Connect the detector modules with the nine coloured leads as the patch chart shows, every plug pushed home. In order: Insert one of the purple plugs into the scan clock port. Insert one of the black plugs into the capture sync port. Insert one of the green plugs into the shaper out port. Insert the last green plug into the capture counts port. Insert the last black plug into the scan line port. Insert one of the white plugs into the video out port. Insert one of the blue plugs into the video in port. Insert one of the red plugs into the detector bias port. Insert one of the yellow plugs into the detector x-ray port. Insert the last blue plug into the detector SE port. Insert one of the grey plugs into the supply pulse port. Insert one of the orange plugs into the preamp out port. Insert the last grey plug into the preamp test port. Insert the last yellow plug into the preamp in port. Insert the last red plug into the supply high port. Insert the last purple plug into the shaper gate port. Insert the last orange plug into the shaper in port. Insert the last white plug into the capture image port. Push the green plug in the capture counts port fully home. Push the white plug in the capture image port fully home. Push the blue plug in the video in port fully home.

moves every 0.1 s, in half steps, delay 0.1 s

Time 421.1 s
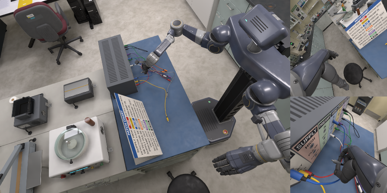C562 R464762441481595474473521594000t518535606i520556607m506545563r490543556l478542550e530702489 L562683270500600500596500527096t515512623i521394624m504394625r487393622l472396602e630695269

R453504489501506496500
R460502489
R471500492500502500500
R486500498500502500500
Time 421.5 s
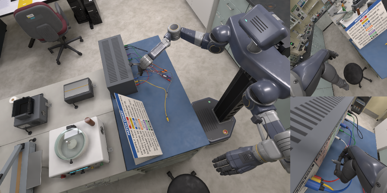C562 R455763438483595475476521595000t518535606i520556607m506545563r490543556l478542550e525703481 L562683270500600500596500527096t515512623i521394624m504394625r487393622l472396602e630695269

R498500501
hold
R502498501
hold
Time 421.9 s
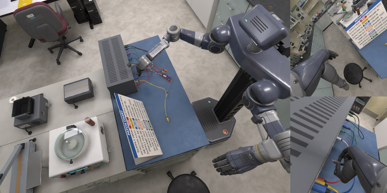C562 R453763438483595475477521595000t518535606i520556607m506545563r490543556l478542550e524704479 L562683270500600500596500527096t515512623i521394624m504394625r487393622l472396602e630695269

R500498500
R492498500
R484500498e489496480
R484500498e489492480
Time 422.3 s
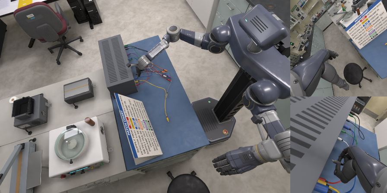C562 R451763438483595475477521595000t518535606i520556607m506545563r490543556l478542550e523704479 L562683270500600500596500527096t515512623i521394624m504394625r487393622l472396602e630695269

R486498498e494498486
R490498497
R492498498
R493500496
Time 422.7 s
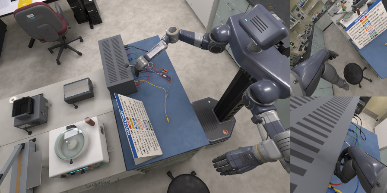C562 R448763437483595475477521595000t518535606i520556607m506545563r490543556l478542550e522703476 L562683270500600500596500527096t515512623i521394624m504394625r487393622l472396602e630695269

R491498493
R490498491
R488498490
R488498490
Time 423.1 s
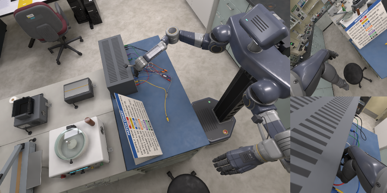C562 R447763436483595475478521595000t518535605i519556607m506545563r490543556l478542550e521703474 L563682270500600500596500527096t515512623i521394624m504394625r487393622l472396602e630695269

R486498490
R484498489
R485498487
hold
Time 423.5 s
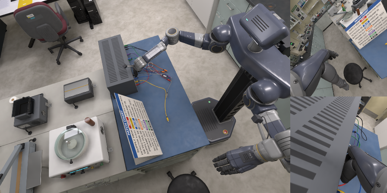C562 R446763436483595475478521595000t517536605i519556607m506545563r490543556l478542550e520704472 L562682270500600500596500527096t515512623i521394624m504394625r487393622l472396602e630695269

hold
R502498499
R512498503
R510498503t503516490
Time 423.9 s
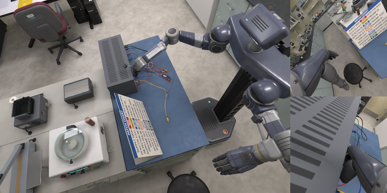C562 R446763436482595475478521595000t518536605i520556607m506545563r490543556l478542550e521704473 L562683270500600500596500527096t515512623i521394624m504394625r487393622l472396602e630695269

hold
hold
Rt501513493i502487492
Rt500504498i500495498
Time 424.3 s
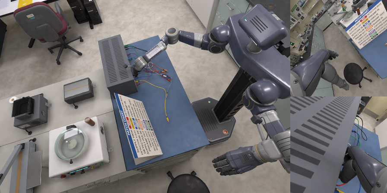C562 R446763436482595475477521595000t518536605i520556607m506545563r490543556l478542550e521704474 L562683270500600500596500527096t515512623i521394624m504394625r487393622l472396602e630695269

R506498502t500499500i500501500
Rt500498500i500502500
Rt500497500i501503500
Rt500496500i501503500
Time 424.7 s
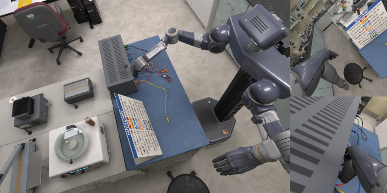C562 R447763436483595475477521595003t518533606i519558608m506545563r490543556l478542550e521704474 L562683270500600500596500527096t515512623i521394624m504394625r487393622l472396602e630695269

Rt499494500i499508499m500499505r500498503l500498504
Rt499497500i498506500m500498507r501497504l500499503
Rm500499508r500499505l501498506
Rm500500506r500499503l501499502
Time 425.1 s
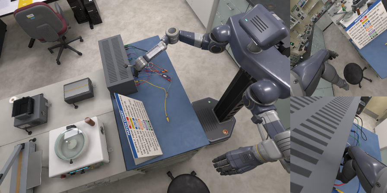C562 R447763436483595475477521595011t518528606i518565608m506543568r490541559l478541553e521704474 L562683270500600500596500527096t515512623i521394624m504394625r487393622l472396602e630695269

R504498501m500501504r500500502l500500502
R508490502r500500502l500500502
R515480506r500500502
R524464509500496500500m500500501r500500502e509478521
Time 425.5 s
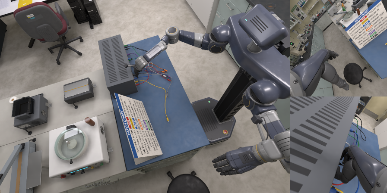C562 R448762436483595475477521595011t517528606i518566608m506544573r490541563l478540557e522703475 L562683270500600500596500527096t515512623i521394624m504394625r487393622l472396602e630695269

R534454512502490501500r500500502l501500502e516470532
R541454518502476501500r500500502e526472547
R546462521502460501500r500500502e540478563
R546482521503444503500e549492570
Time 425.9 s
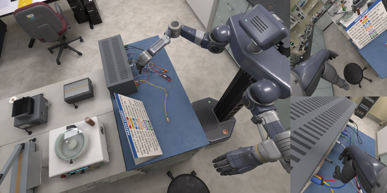C562 R455753439485596474465519591011t517529606i518566608m506543574r490540565l479540559e526698483 L562683270500600500596500527096t515512623i521394624m504394625r487393622l472396602e630695269

R546502521505434504500e555502570
R547514524503430503500l500499500e563510570
R547518524503428505500e574518571
R546520521502428507500e576524563
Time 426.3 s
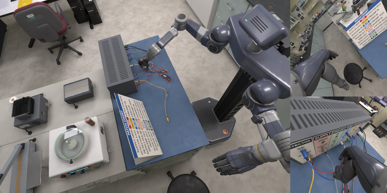C562 R466753444496596473424515564011t517529606i518566608m506543574r490540566l479539559e538697499 L562682270500600500596500527096t515512623i521394624m504394625r487393622l472396602e630695269

R546522521502428507500e576524555
R546520521500426506500
R546520521501426504500
R546520521498428506500
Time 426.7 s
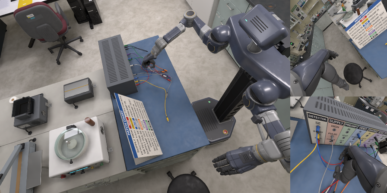C562 R476758448506597475401510514011t517529606i518566608m506543574r490540566l479539559e555703511 L562683270500600500596500527096t515512623i521394624m504394625r487393622l472396602e630695269

R546522519498426506500e559540521
R546522519498426506500e543542510
R546520519496426505500e532548503
R546520521496426505500e521548498
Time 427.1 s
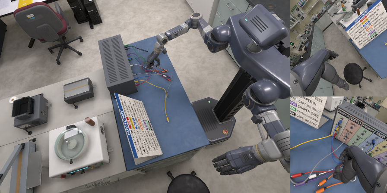C562 R486763453515597480409506460011t517529606i518566608m506543574r490540566l479539559e568711515 L562683270500600500596500527096t515512623i521394624m504394625r487393622l472396602e630695269

R546522519496428505500e510540494
R548522520495434503500e504532493
R548520520495444503500e504522495
R541516516498462501500e507516498
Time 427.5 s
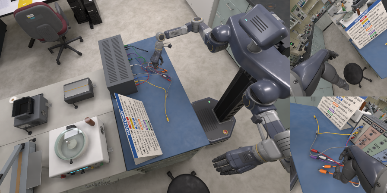C562 R497768457521597485440501420011t517529606i518566608m506543574r490540566l479539559e571721514 L562683270500600500596500527096t515512623i521394624m504394625r487393622l472396602e630695269

R530512511500480500500e506508500
R515506506500492500500
hold
hold
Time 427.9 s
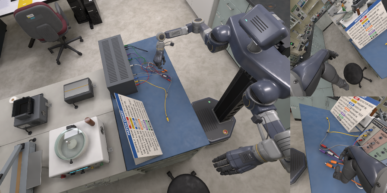C562 R502770459522597487451500413011t517529606i518566608m506543574r490540566l479539559e573723514 L562683270500600500596500527096t515512623i521394624m504394625r487393622l472396602e630695269

hold
R503500503502500499500t499491501i499508500
R507500506505500497500t498486505i498516506
R507498506505502497500t498484512i498522516
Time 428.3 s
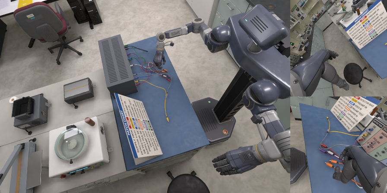C562 R502770460523597489451501413018t517524607i517570608m506544574r490540566l479539559e573723514 L562683270500600500596500527096t515512623i521394624m504394625r487393622l472396602e630695269

R506498508505502497500t499483517i499517516
R508500508507502498500
R508500508507502496500
R506500508505500495500
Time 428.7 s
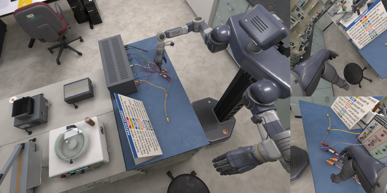C562 R503770461525597493450507414048t515504624i515591625m506544574r490540566l479539559e573721515 L562683270500600500596500527096t515512623i521394624m504394625r487393622l472396602e630695269

R506500508505500495500t501499500
R508500508507502496500t500499500
R508500508507502496500
R508500508507502498500t499500500
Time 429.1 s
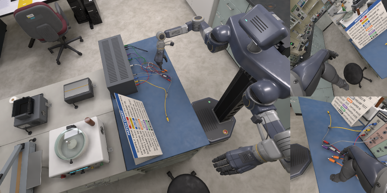C562 R504770463529596497450513414049t516503625i515590626m506544574r490540566l479539559e573719515 L562683270500600500596500527096t515512623i521394624m504394625r487393622l472396602e630695269

R506500508507502498500
R506500508505502495500
R506502508505500495500
R505508505
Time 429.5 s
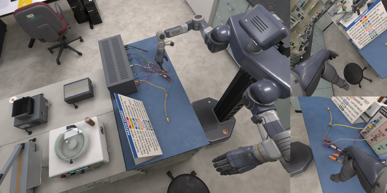C562 R506771465531595501449518416048t515503625i515590626m506544574r490540566l479539559e572717516 L562683270500600500596500527096t515512623i521394624m504394625r487393622l472396602e630695269

R503516503
R504520501
R502520501
R500518500
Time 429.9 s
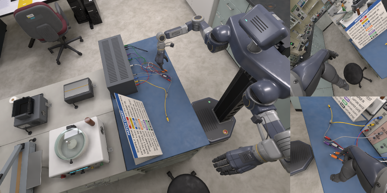C562 R506774466532595502449519416048t515503625i515590626m506544574r490540566l479539559e572718516 L562683270500600500596500527096t515512623i521394624m504394625r487393622l472396602e630695269

R502514499
R507508491e500498500
R511502484
R508500477
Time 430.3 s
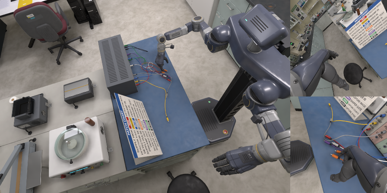C562 R507777464532595502450519416048t515503625i515590626m506544574r490540566l479539559e572719515 L562682270500600500596500527096t515512623i521394624m504394625r487393622l472396602e630695269

R504498472
R496494470
R489488474t500500499i500498496
R492482485t500505494i500489483
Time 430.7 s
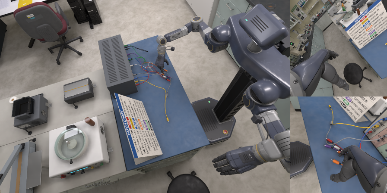C562 R506776459532595503450519416048t515503625i515590626m506544574r490540566l479539559e571719515 L562683270500600500596500527096t515512623i521394624m504394625r487393622l472396602e630695269

R497480497498502501500t501511486i501489482
R499484502495500503500t501511483i501491487
R501492504495500505500t501510487i501490496
R499496504493500504500t501510494i501488500
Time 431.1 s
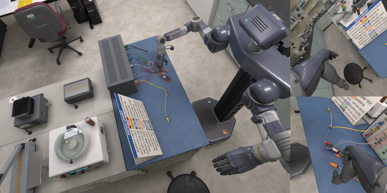C562 R505773457530595500449517416029t517515610i516576608m506544574r490540566l479539559e569719514 L562683270500600500596500527096t515512623i521394624m504394625r487393622l472396602e630695269

R499494504493500504500t501510498i501495500
R499494504495500503500t501509500i501496500
R499494504495500503500t499501499i500497498m500500499r500500499
R499494504493500504500t499496500i500498500m499500500r500499500e506500502
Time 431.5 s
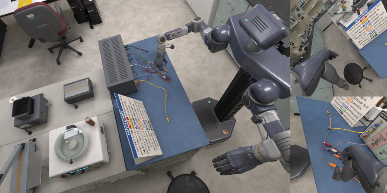C562 R504772458528596496449511415014t517527606i518567608m506544574r490540566l479539559e571720515 L562683270500600500596500527096t515512623i521394624m504394625r487393622l472396602e630695269

R499496504493500504500t499500500m500500501r500500501
R498496506495500503500t501503500i500500501m500500501r500500501
R497494503495500505500t501504500
R497494503495500505500t501504498i501494498m500500499r500500499
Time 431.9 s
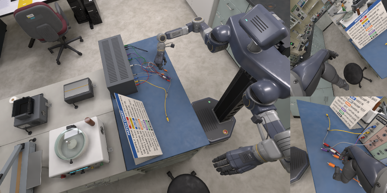C562 R504771459525596492449506414013t517527606i518566608m506543575r490540566l479539559e573721515 L562683270500600500596500527096t515512623i521394624m504394625r487393622l472396602e630695269

R499494504495500505500t501509496i502489495m500500497r500500497l501501498
R499496502495500503500t500501500i500499500m500500499r500500499l500501500
R499496502496500501500t500498502i499505502m500500501r500500501l500500501
R501498502498500501500
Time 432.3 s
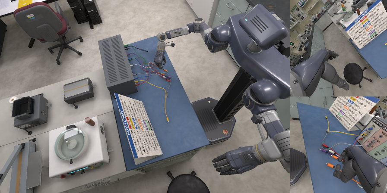C562 R503770459523597488448501414005t518532605i518560606m506543573r490540565l479539558e575723515 L562683270500600500596500527096t515512623i521394624m504394625r487393622l472396602e630695269

hold
hold
hold
R507514498
R511530497500502500500
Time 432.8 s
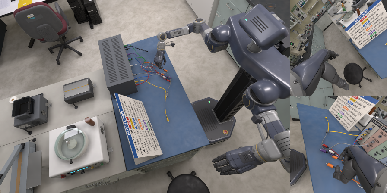C562 R503770459522597487448500414011t518529607i518565608m506543574r490540566l479539560e575723515 L562683270500600500596500527096t515512623i521394624m504394625r487393622l472396602e630695269

R516542496
R516546496
R514542496e510518494
R509532496e505514495
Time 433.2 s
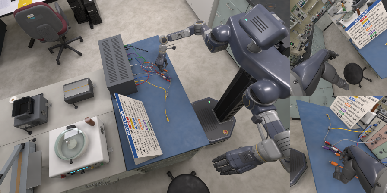C562 R505779458522597487448500415011t518529607i518565608m506543574r490540566l479539560e578728513 L562683270500600500596500527096t515512623i521394624m504394625r487393622l472396602e630695269

R505522497e501510496
R501512498e499504498
R501504498e498502499
Re500502500
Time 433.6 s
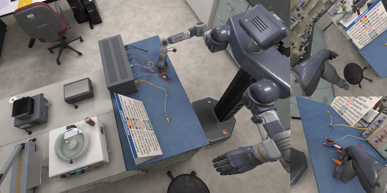C562 R506784458522597487447500415011t518528606i518565608m506543574r490540566l479539560e579730513 L562683270500600500596500527096t515512623i521394624m504394625r487393622l472396602e630695269

hold
Rt499504500i500496500
R502502501t500505500
Ri501495500
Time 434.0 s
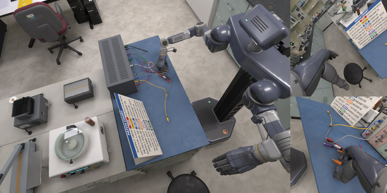C562 R506784457522597487447500415010t518529606i518565608m506543574r490540566l479539560e579730513 L562683270500600500596500527096t515512623i521394624m504394625r487393622l472396602e630695269

Ri501495500
hold
Rt499501500i500496500
Rt500500501i499500500
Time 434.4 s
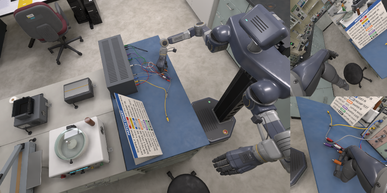C562 R506784457522597487447500415003t518533606i519559608m506543574r490540566l479539560e579730513 L562683270500600500596500527096t515512623i521394624m504394625r487393622l472396602e630695269

R502502501t500504497i501495497m500500499r500500499l500500499
Rt501511494i502489493m500500497r500500497l501500497
Rt502516491i503484490
Rt502513493i503487493m500500497r500500497l501501497
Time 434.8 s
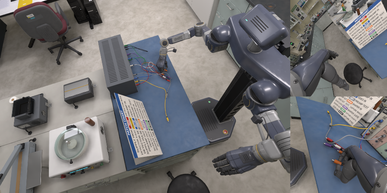C562 R506784457522597487447500415000t518535605i519557606m506543573r490540565l479539559e579730513 L562683270500600500596500527096t515512623i521394624m504394625r487393622l472396602e630695269

Rt501510496i502490496m500500497r500500497l501501497
Rt501506498i501494498m500500497r500500497
Rt500507497i501493497m500500497r500500497l500500498
Rt501509496i501491496m500500497r500500497l500500498
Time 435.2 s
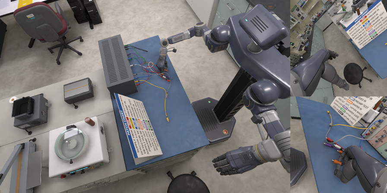C562 R506784457522597487447500415000t518535605i519556607m506543569r490540561l479540555e579730513 L562683270500600500596500527096t515512623i521394624m504394625r487393622l472396602e630695269

R502500501t501512494i502488494m500500497l500500498
R502490501t502514492i503487492m500500497r500501498l500501498
R502474501500502500500t502516492i502485491
R498448501500506500500t502512494i501489494m500501498r500501498l500501499
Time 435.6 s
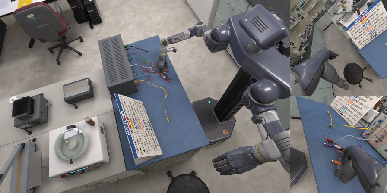C562 R506783457522597487448500415000t518535605i520556607m506543565r490540558l479540552e579730513 L562683270500600500596500527096t515512623i521394624m504394625r487393622l472396602e630695269

R489428501500512500500t501507497i501493497m500501498l500501499e494462513
R479426500501528498500i501494497r499501499e496458513
R468436501503544497500m500501499e501460513
R465460505503558497500i501493496r499502499e507466510
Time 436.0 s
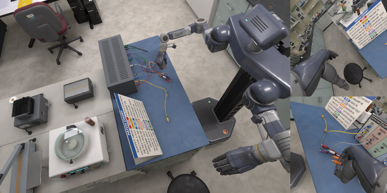C562 R503770457521597485438501422000t518535606i519556608m506544563r490541556l478542551e578723515 L562683270500600500596500527096t515512623i521394624m504394625r487393622l472396602e630695269

R467482505504568495500e511464512
R477496508504572495500t502509496i502491495
R483498510504574495500t502511494i502490493
R490498512502576494500t502512493i503488492
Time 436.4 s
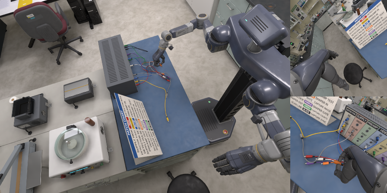C562 R496765458516596479409506460001t518535606i519556608m506545562r490543556l478542551e580715518 L562683270500600500596500527096t515512623i521394624m504394625r487393622l472396602e630695269

R496500513500576494500t502514492i503487491
R499500512500574494500t502516492i503486491
R499498512500574494500t502516491i503485490e476490497
R500500515498576493500t502518491i503483490e470498496
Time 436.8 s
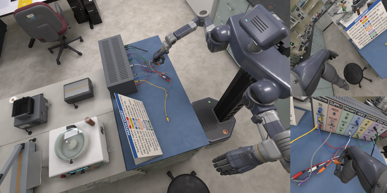C562 R494765461507596473402511515000t518535605i519556607m506545562r490543556l478542551e580710518 L562683270500600500596500527096t515512623i521394624m504394625r487393622l472396602e630695269

R498500514497576495500e460504493
R495498511495574495500e449510488
R486498506495572495500e435510482
R461500499495570495500e411512469
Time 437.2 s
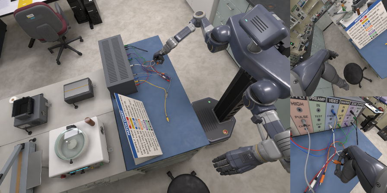C562 R493764463494595470426516565000t517536606i520556608m506545562r490543556l478542551e572711517 L562683270500600500596500527096t515512623i521394624m504394625r487393622l472396602e630695269

R434504492497564497500e394506456
R414512482497550497500e395510445
R407520478496536499500e407512440
R414528480498520499500e426514444
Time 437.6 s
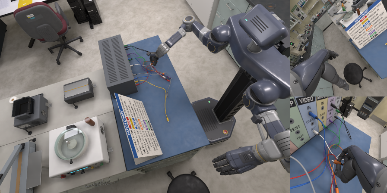C562 R479766462483595473463520591000t517536606i520556608m506545562r490543556l478542551e552713508 L562683270500600500596500527096t515512623i521394624m504394625r487393622l472396602e630695269

R429532486500508500500e443512451
R451528490499504502500e464510465
R469518493
R486508498t503517490
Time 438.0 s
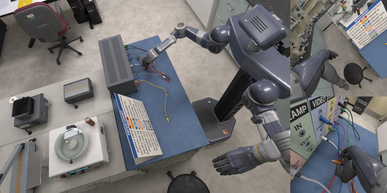C562 R463772458481595473473521594000t517536606i520556608m506545562r490543556l478542551e539715498 L562683270500600500596500527096t515512623i521394624m504394625r487393622l472396602e630695269

R498502501t502512494i502487493
Rt501509496i501491495r500501499
hold
R500498500
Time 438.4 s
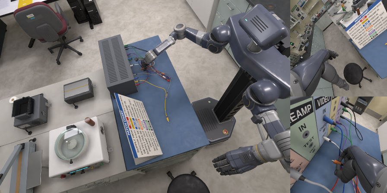C562 R461773458481594473473521594000t517535606i518556608m506545562r490543556l478542551e538716496 L562683270500600500596500527096t515512623i521394624m504394625r487393622l472396602e630695269

R487498496501502498500
R473500494501504496500
R461500491501504496500
R455500489501504496500
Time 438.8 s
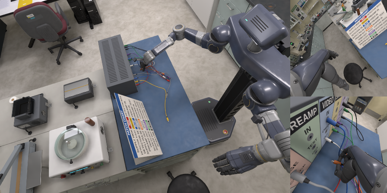C562 R457773457482595474475521594000t517535607i519556608m506545562r490543555l478542551e535716493 L562683270500600500596500527096t515512623i521394624m504394625r487393622l472396602e630695269

R461500491501504496500
R475498493
R488498497
hold
